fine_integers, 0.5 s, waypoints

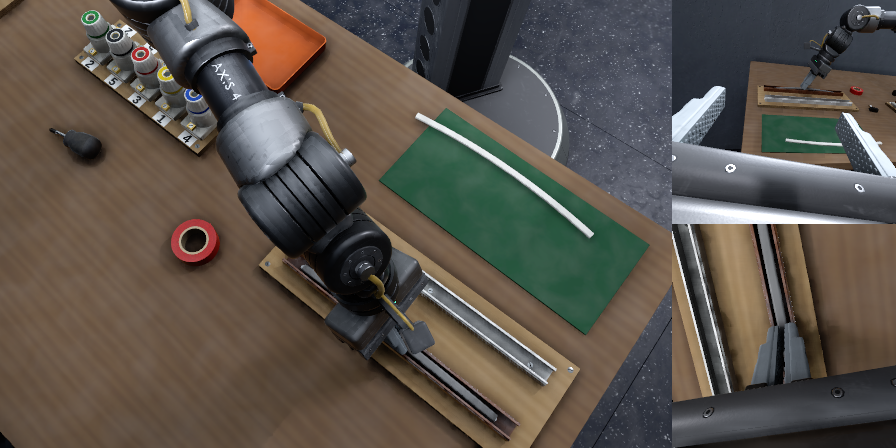R 580 -452 43, 35 23 -91, 55 -84 0, 4. L 473 43 227, 41 -91 -7, -91 -41 -8, 110. Camera 678 -540 715, -37 8 -93, 30 95 -4
58050,-45160,4349,-28325,-8465,-6239,436,47280,4258,22695,15555,-10889,15257,11000

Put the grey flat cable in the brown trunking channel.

58064,-45166,4326,-28326,-8466,-6238,1436,47269,4243,22700,15553,-10889,15259,11000
